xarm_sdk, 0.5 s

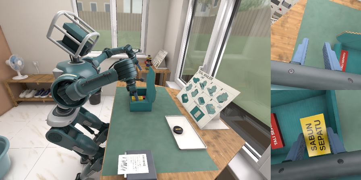R 422 -22 872, 35 -3 -94, -5 -100 1, 46. L 490 288 1004, 56 -1 -83, -2 -100 0, 32. Base. Camera 292 -807 1329, 13 89 -44, 99 -13 3
right.set_servo_cartesian([421.5, -22.4, 872.1, 179.3, -20.5, -2.4])
right.set_gripper_position(352)
left.set_servo_cartesian([490.5, 287.6, 1004.5, -179.9, -34.3, -1.0])
left.set_gripper_position(251)
base.move(0.0, 0.0, 0.0)

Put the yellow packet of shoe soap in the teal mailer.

right.set_servo_cartesian([425.1, -18.3, 802.9, 179.3, -20.5, -2.4])
right.set_gripper_position(468)
left.set_servo_cartesian([490.5, 287.2, 1004.5, -180.0, -34.4, -1.0])
base.move(0.1, -0.1, 0.0)
